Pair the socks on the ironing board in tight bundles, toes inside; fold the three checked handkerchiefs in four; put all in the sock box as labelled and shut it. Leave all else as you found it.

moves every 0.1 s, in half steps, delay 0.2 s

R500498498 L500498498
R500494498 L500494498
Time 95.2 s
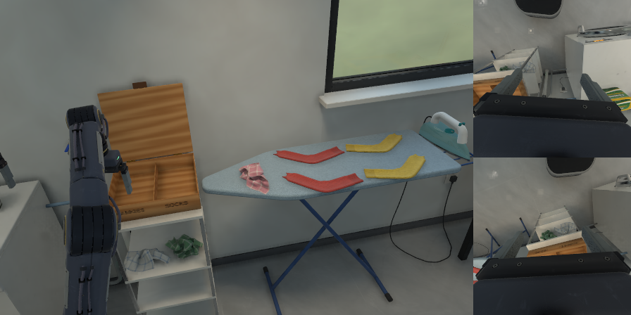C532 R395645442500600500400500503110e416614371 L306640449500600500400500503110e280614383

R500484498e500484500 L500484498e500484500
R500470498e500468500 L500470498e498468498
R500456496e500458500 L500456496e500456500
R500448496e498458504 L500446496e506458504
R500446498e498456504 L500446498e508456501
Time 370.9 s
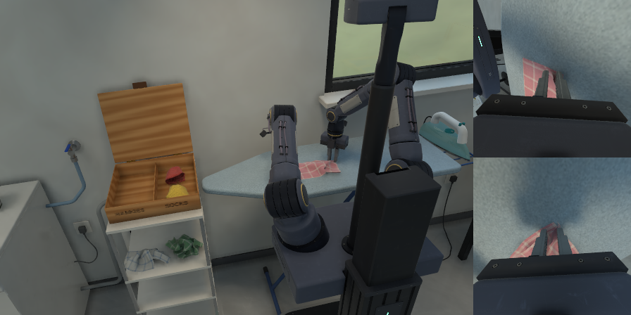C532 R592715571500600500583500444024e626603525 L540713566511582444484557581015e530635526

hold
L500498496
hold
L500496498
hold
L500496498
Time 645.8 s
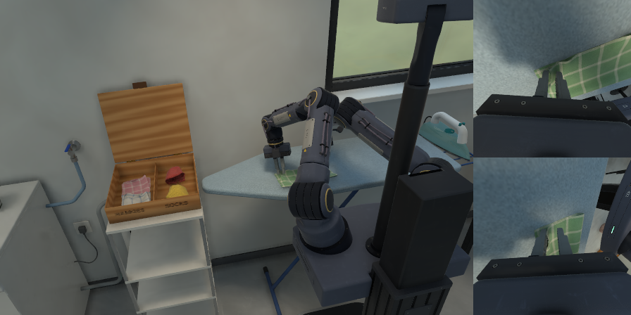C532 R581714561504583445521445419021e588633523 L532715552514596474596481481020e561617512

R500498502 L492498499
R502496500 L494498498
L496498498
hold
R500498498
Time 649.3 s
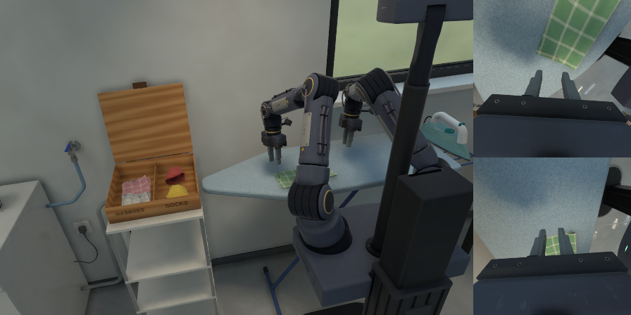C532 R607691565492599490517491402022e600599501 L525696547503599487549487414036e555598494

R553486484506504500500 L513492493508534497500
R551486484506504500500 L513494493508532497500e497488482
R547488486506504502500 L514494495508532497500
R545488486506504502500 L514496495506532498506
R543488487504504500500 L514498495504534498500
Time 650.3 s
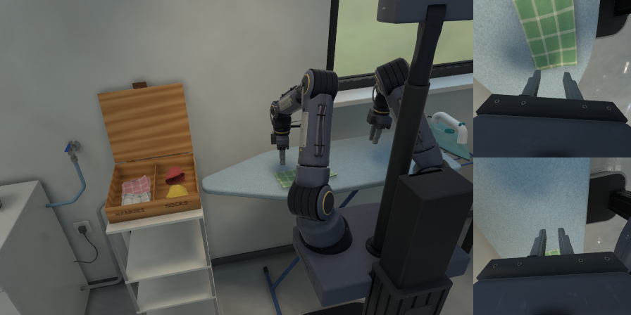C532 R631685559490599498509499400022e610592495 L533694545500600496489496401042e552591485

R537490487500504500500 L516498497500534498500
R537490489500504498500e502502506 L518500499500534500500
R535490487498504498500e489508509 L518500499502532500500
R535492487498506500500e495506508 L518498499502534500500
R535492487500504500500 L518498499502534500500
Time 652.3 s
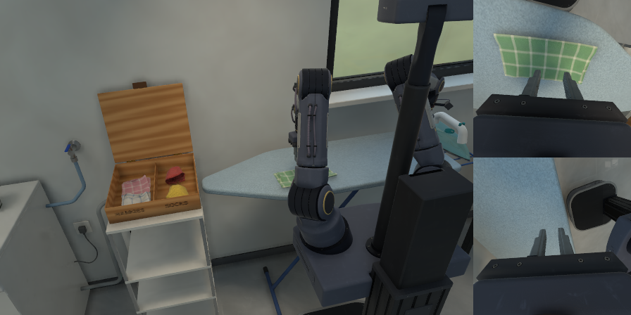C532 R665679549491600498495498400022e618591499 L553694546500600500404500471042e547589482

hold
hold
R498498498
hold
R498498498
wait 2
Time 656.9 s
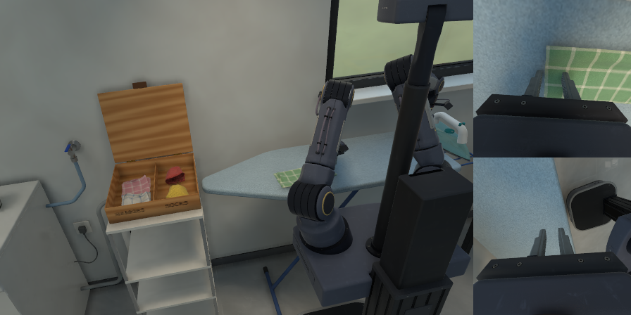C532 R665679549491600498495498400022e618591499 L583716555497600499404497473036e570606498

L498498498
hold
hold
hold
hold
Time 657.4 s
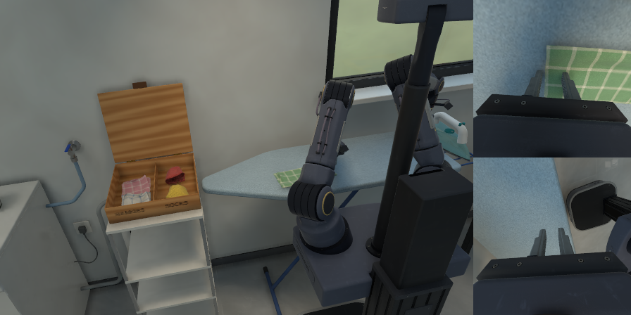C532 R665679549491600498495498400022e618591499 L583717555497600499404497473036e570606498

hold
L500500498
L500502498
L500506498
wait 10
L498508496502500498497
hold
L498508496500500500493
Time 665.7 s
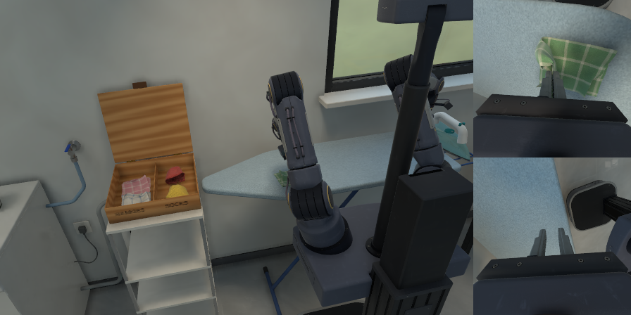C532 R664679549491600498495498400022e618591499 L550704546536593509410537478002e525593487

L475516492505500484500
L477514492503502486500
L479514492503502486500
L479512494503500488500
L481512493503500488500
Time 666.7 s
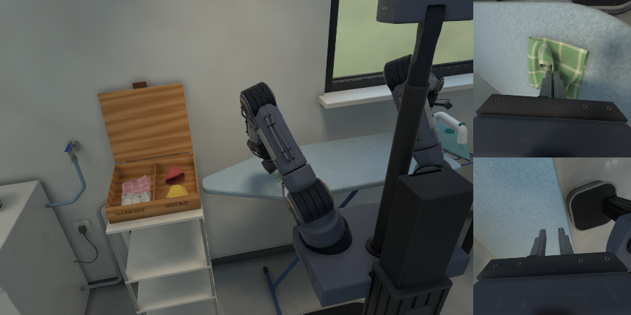C532 R664679549491600498495498400022e618591499 L539711543557581513421558482002e506601488

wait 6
L502500498
hold
hold
hold
hold
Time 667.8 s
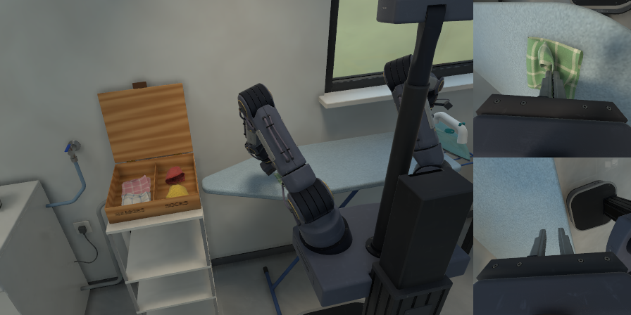C532 R664679549491600498495498400022e618591499 L538712543557581513421559482002e505602488

L494498496500500496500
L488498497501500492500
L484500495501498490500
L486500495501500490500
L490498497503500490500
L494498496501500492522
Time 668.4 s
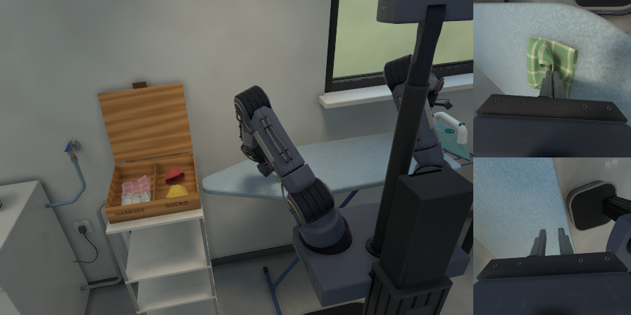C532 R664679549491600498495498400022e618591499 L535712542562577514425564482002e501604487

hold
L498498498500500500500
L500498498500500502500
L500498498
L500498498500500502500
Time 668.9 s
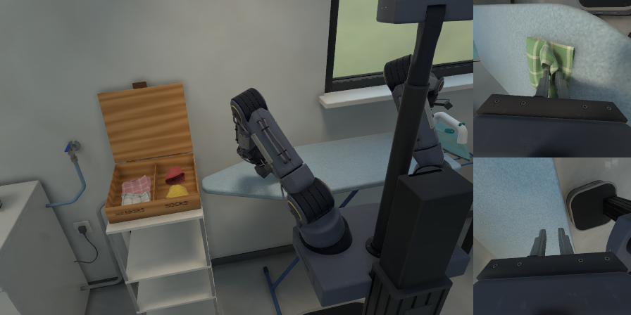C532 R664679549491600498495498400022e618591499 L534712542565575515427566483024e500605487

hold
L500498498500500504500
hold
hold
hold
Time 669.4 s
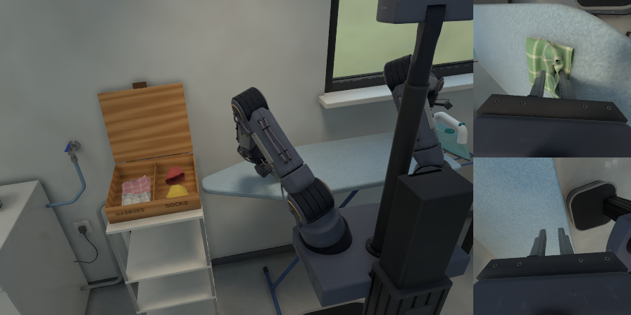C532 R664679549491600498495498400022e618591499 L534712542563576515426565483024e501604487

hold
L500500498498500502500
L498500496497500510500
L494500496495500518500
L490500497496500524500
L484502495494500527500
L481504493494500525500
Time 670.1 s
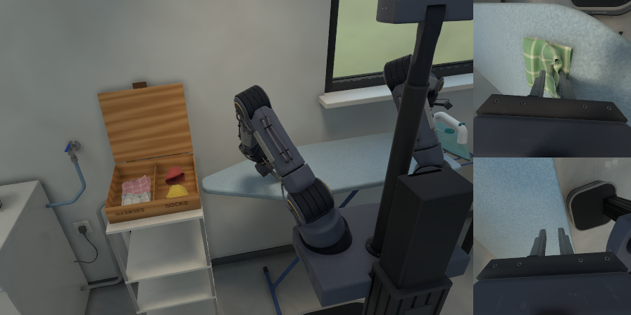C532 R664679549491600498495498400022e618591499 L533712542558581513421559481024e503602487

L481504493494500525500
L483502493496500522500
L484502495496500522500e539488507
L484502495496500520500
L483502493496500520500
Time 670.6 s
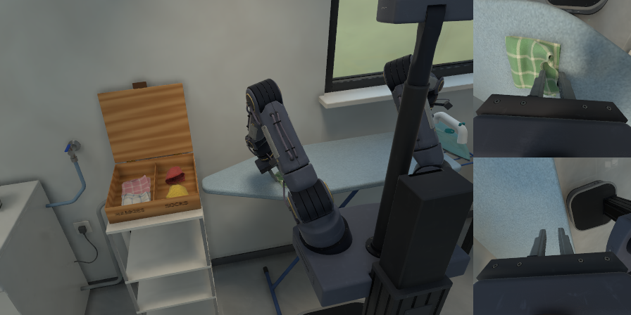C532 R664679549491600498495498400022e618591499 L528713541536593508410537479024e514597487

L481504493496500520500
L481502493494500523500
L484500495494500523500
L486498495496500520506
L486488495497500514500
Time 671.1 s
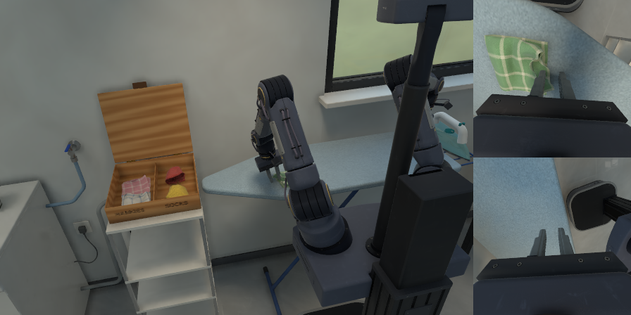C532 R664679549491600498495498400022e618591499 L523714539517598503404518477024e523595489

L485478493497500510500
L488466495499500508500
L494460496498500506518
L506462500498500506500
L520468504
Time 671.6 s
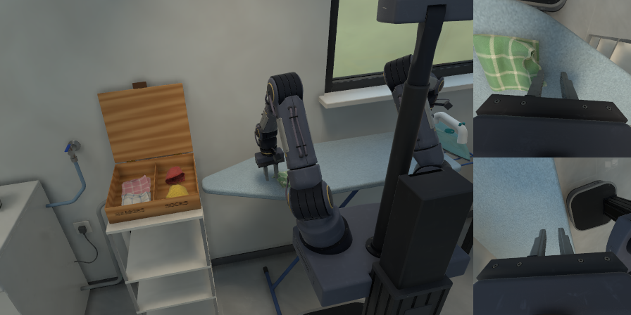C532 R664679549491600498495498400022e618591499 L520710539507600501403507477030e527593487

L539472509498500504500
L555474512498500506500
L573478516
L580480518500500504500
L553488510
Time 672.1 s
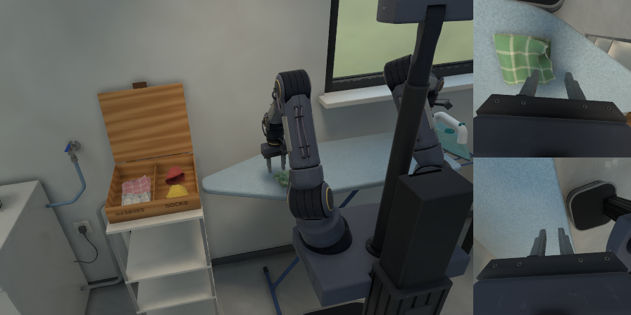C532 R664679549491600498495498400022e618591499 L529701541502600500403501477048e536590483

hold
hold
hold
hold
hold
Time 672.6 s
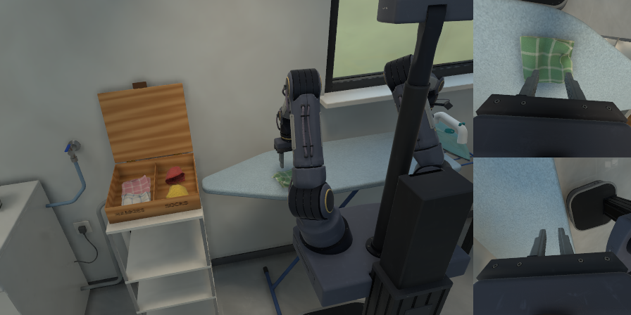C532 R664679549491600498495498400022e618591499 L538699543500600500403500477048e540589483

L469500494500496500500
L441502491500492500500
L429506489500490500500
L435508489500490500500e482504505
L443510490500490500500
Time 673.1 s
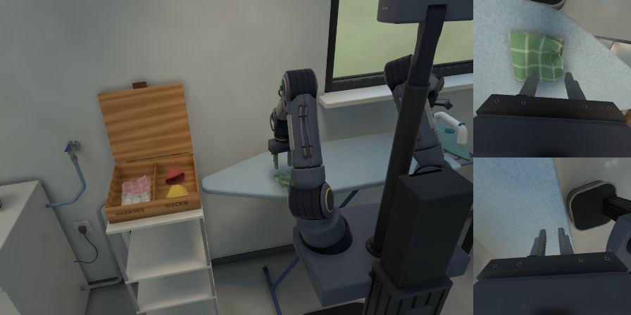C532 R664679549491600498495498400022e618591499 L528700542500600500404500472048e535590483

L449512492500490500500
L453516492500490502500
L461518493500490502500
L467522495500490500500
L470528496500492500500
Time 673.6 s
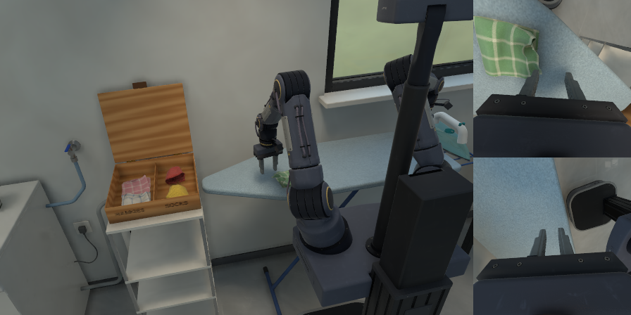C532 R664679549491600498495498400022e618591499 L516703540500600500406500465048e532591485

L474536498502492500500
L480538498502492500500
L484534497500492500500
L490528497500492500500
L496518500
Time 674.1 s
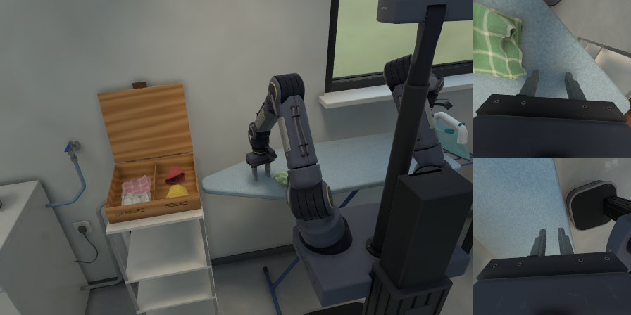C532 R664679549491600498495498400022e618591499 L509712540500600500410500457048e529595490

L502512500
L506506504
L508504501
L508500503
L508498503
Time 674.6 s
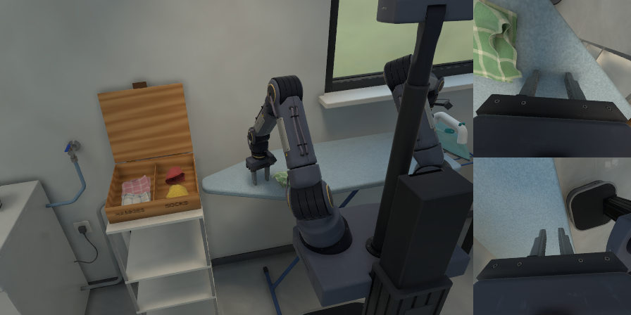C532 R664679549491600498495498400022e618591499 L509717541500600500411500455048e528597494

L508498505
L508498505
L508498505
L510498505
L510500505
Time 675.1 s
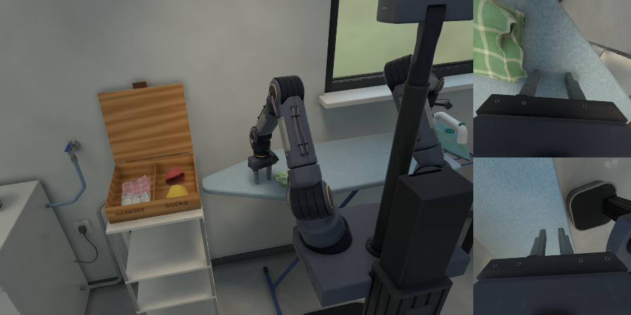C532 R664679549491600498495498400022e618591499 L511717542500600500411500455048e530598495

L513500507
L513498507
L513498507
L513498509
L515498509
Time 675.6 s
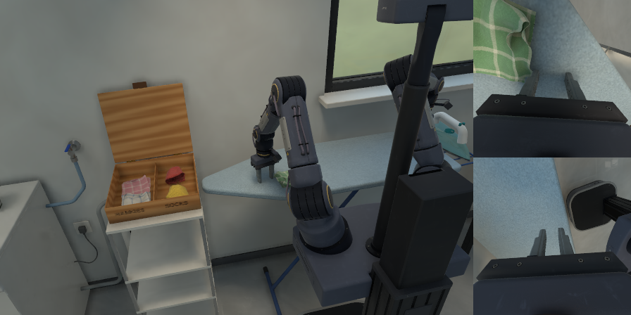C532 R664679549491600498495498400022e618591499 L514717545500600500411500455048e531598496

L508498505
hold
L500500498
hold
L500498496
L496488494
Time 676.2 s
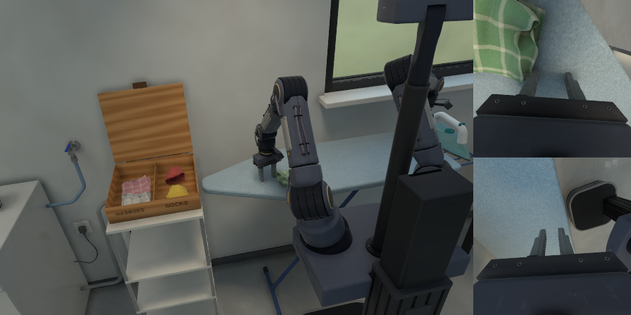C532 R664679549491600498495498400022e618591499 L516717546500600500411500455048e533599497

L491476493500500502500
L495460492500502502500
L504450494500506500500
L510450495500508500500
L514460497500508500503
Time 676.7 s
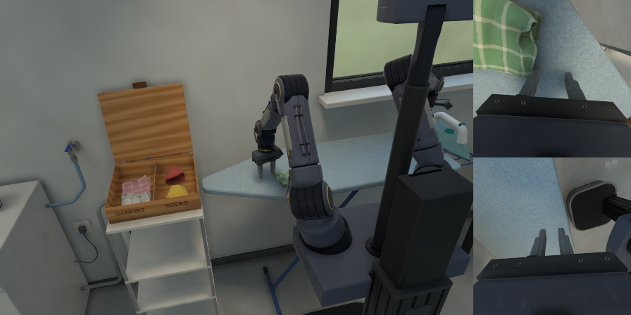C532 R664679549491600498495498400022e618591499 L516709545500600500410500457048e532595492

L520478498500508500500
L526490498500508502500
L536498499500510502500
L544500501500510502500
L554500502498510500500
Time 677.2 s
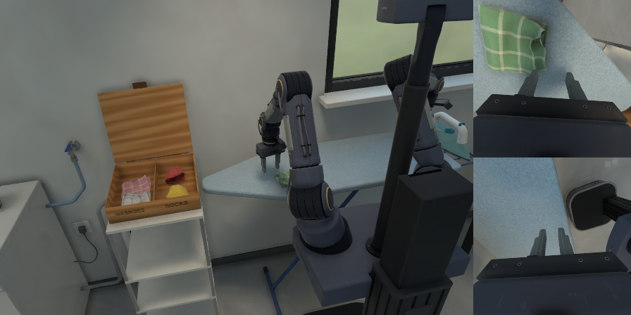C532 R664679549491600498495498400022e618591499 L522704545499600500407499464051e535592488

L562500501498512500500
L570500503500512502500
L575502504500510502500
L585502505500510500500e549506506
L583500506500508500500
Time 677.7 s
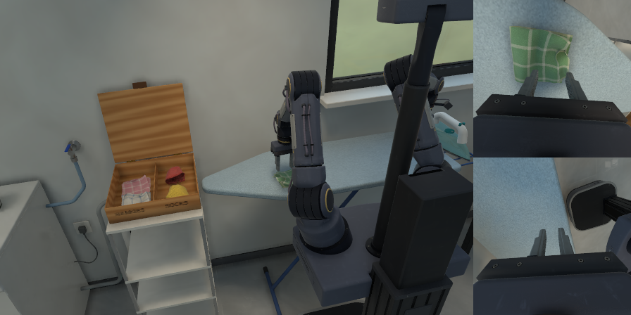C532 R664679549491600498495498400022e618591499 L536704546497600500404497473051e541592488

L552498504500506500500
L520500500
L498500498500500500500
hold
L500500496
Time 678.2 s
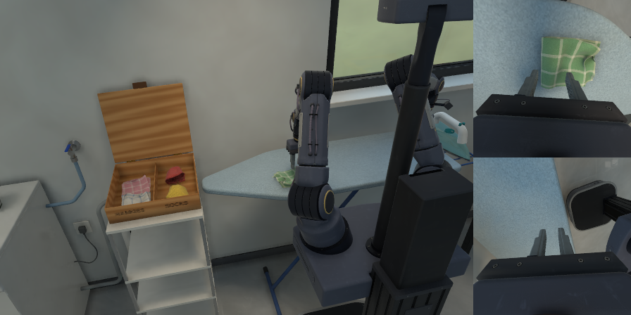C532 R665679549491600498495498400022e618591499 L550704547497600499403497478051e550593489

L502510496
L502520498
L502526498
L504526498
L504526496
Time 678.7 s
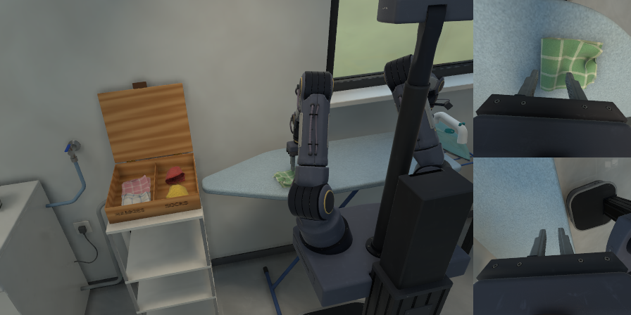C532 R665679549491600498495498400022e618591499 L551708547497600499403497478051e551595491

L502524496
L502514498
L500504498
hold
hold
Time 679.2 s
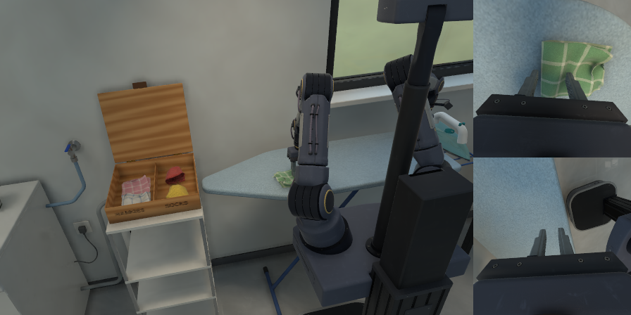C532 R665679549491600498495498400022e618591499 L551713547497600499403497478051e552597494

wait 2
L500502498
L500506498
L500508498
L500508498
L500508498502498500500
L502508500
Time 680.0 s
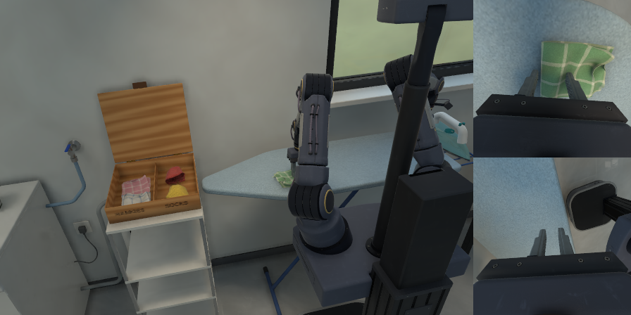C532 R665679549491600498495498400022e618591499 L551715547497600499403497478051e552597495

L502506498
L500506498
L500508498
L500508498
L498498498
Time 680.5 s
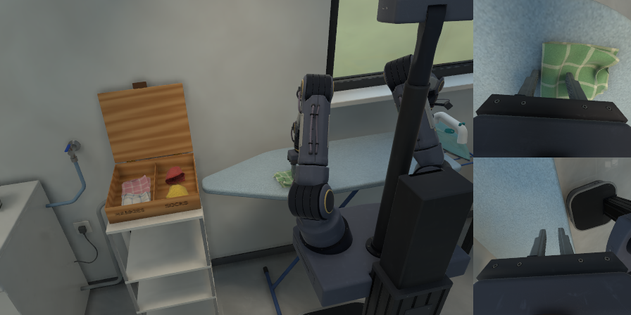C532 R665679549491600498495498400022e618591499 L552717547497600500403497477051e552598496

hold
hold
hold
hold
L500500498
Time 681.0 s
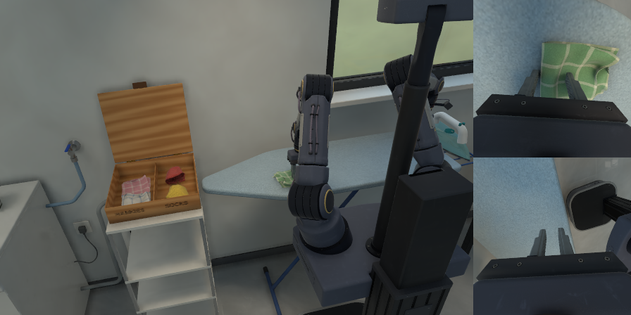C532 R665679549491600498495498400022e618591499 L551717547497600500403497477051e552598496

hold
L500502498
L500504498
hold
hold
hold
L500504498
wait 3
L500506498
hold
hold
L500506498500500500496
L498506498
L498506498500500498492
L496506496
L494506496500500500487
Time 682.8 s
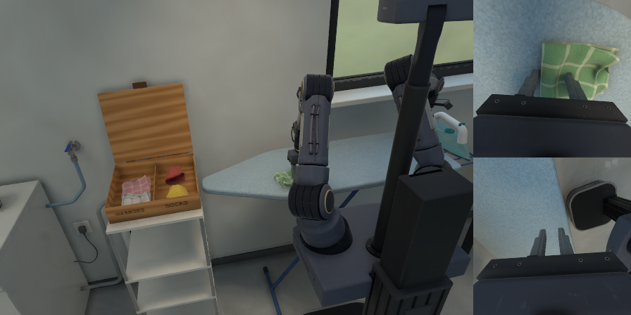C532 R665679549491600498495498400022e618591499 L551717547497600500403497477051e552598496

L496506496
L498506496500500500494
L496506496
L498506496502500498496
L496506496
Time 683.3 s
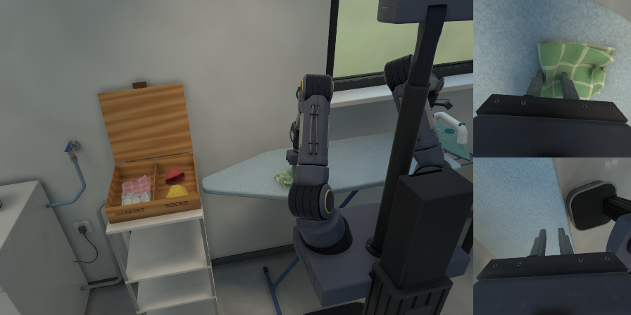C532 R665679549491600498495498400022e618591499 L550717547496600499403496477032e552598496

L496508496500500498495
L494508496
L496508496500500498495
L494508496
L492508495500500500494
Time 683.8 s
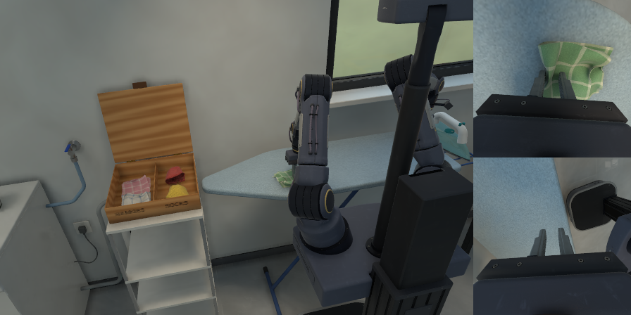C532 R665679549491600498495498400022e618591499 L549717546496600500403496477021e551598496

L490508495
L490508495500500500494
L487508493
L487508493500498500493
L487508493498498500493
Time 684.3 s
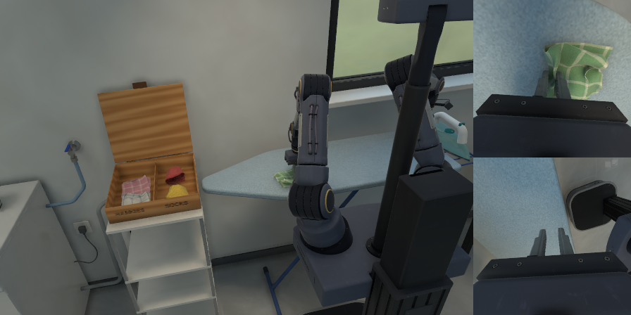C532 R665679549491600498495498400022e618591499 L548716546497600500403497477013e550598496

L487508493498500500500
L487508493
L487508493
L489508493500500502490
hold
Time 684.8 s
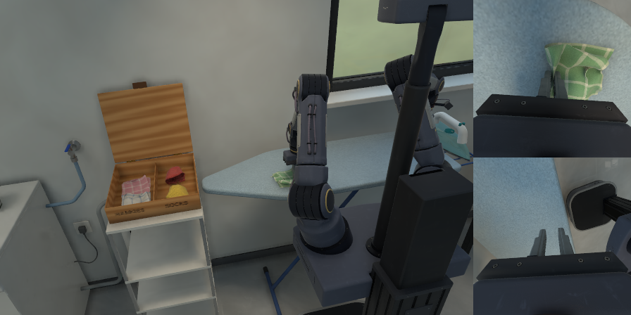C532 R665679549491600498495498400022e618591499 L547716546497600500403498477005e549598496

L492508495
hold
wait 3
L492504495
L492498495498500500500
L492492495
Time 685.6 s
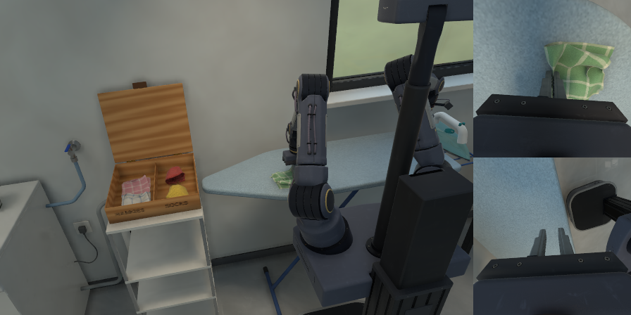C532 R665679549491600498495498400022e618591499 L546716546497600500403497477002e549597495

L492486497
L492484497
L492482497498498500500
L492482497
L490480497500498500500
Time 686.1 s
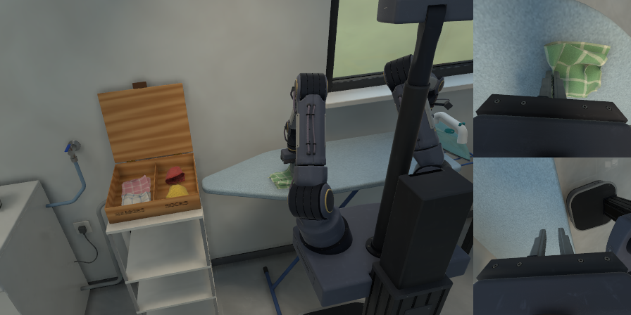C532 R665679549491600498495498400022e618591499 L544713545497600499403497477002e547596494

L488478495502496498500
L486478495
L484478495500496498500
L482476497500496498500
L482474497500496498500
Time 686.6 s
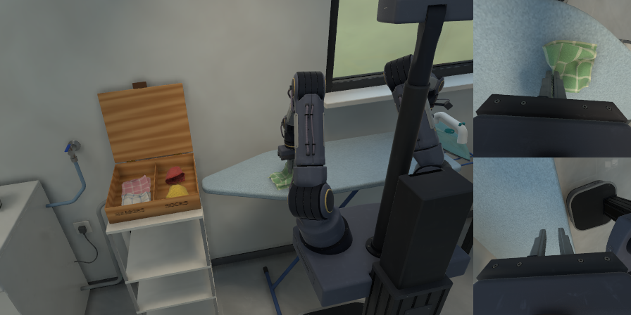C532 R665679549491600498495498400022e618591499 L541709545498600499403498475002e545594491

L482472497502496498500
L484472495500496498500
L484470497500494500500
L484464499500488500500
L486456501500482500500
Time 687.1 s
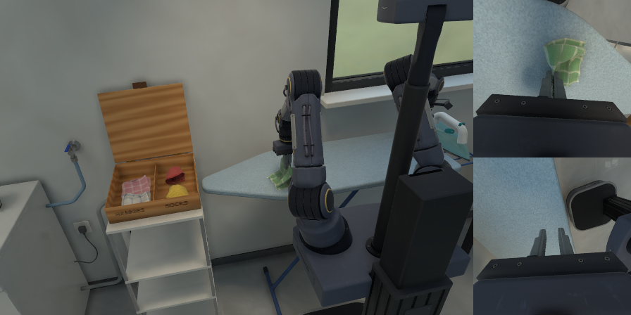C532 R664679549491600498495498400022e618591499 L536701544500600499405499470002e541591486

L486452503500478500500
L486450505500476500500
L486456505500476500500
L489464507500476500500
L489472507500474500500
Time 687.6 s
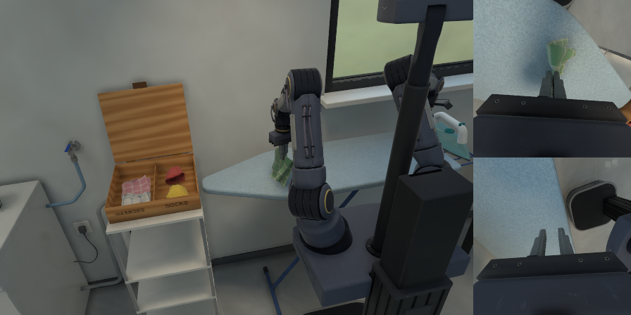C532 R665679549491600498495498400022e618591499 L532689546500600499412499452002e540588480

L487480509500470500500
L487484509500470500500
L489486509500470500500
L489486509502470502500
L489486509502470502500
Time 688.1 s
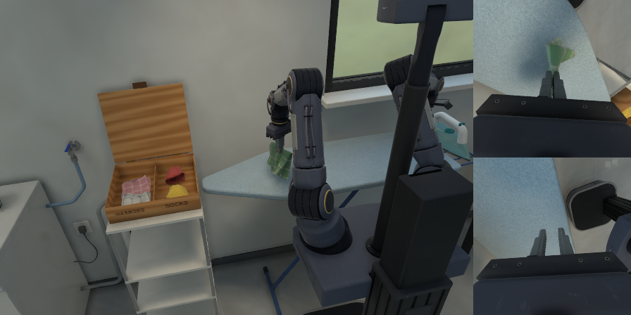C532 R664679549491600498495498400022e618591499 L529684548500600499428499431002e541588481

L489488509500472500500
L487488509500472500500e513506513
L487488511500470500500
L489488511500470500500
L489490511500470500500
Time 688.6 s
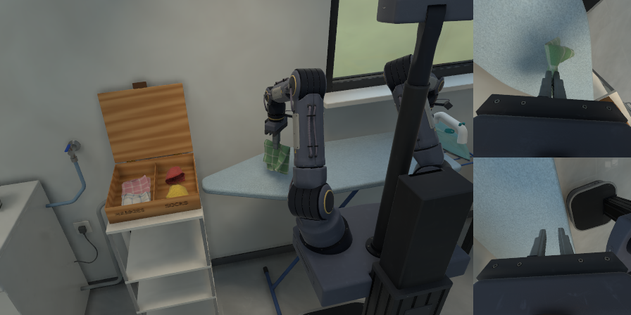C532 R664679549491600498495498400022e618591499 L526680552500600499449499414002e543589483

L489490511500472500500
L487492513502472500500
L487492513502470500500
L489494513500470500500
L489494515500470500500
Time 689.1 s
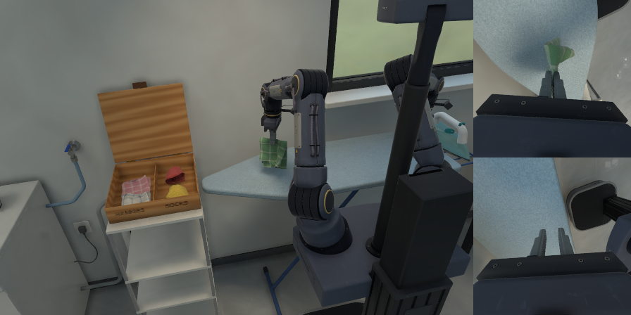C532 R664679549491600498495498400022e618591499 L523678555500600499474499403002e545591486

L489494515500470502500
L489494515500470500500
L489494515500470500500
L489498515500472500500
L491498517502472500500
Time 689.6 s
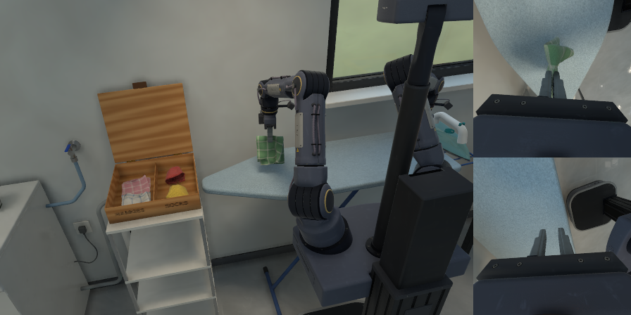C532 R665679549491600498495498400022e618591499 L520677560500600499501499400002e546594491

L491498517502472500500
L495498508500482500500
L496498502
hold
hold
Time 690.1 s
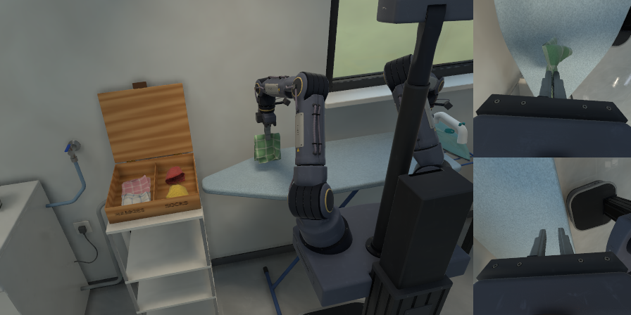C532 R665679549491600498495498400022e618591499 L518677563500600499520499402002e547596494

hold
hold
hold
hold
hold
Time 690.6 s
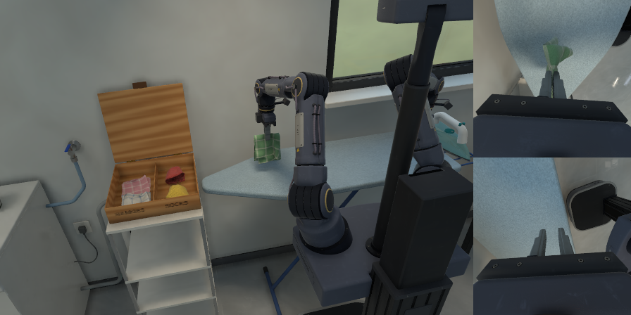C532 R665679549491600498495498400022e618591499 L518677563500600499519499402002e547596494

hold
hold
hold
hold
hold
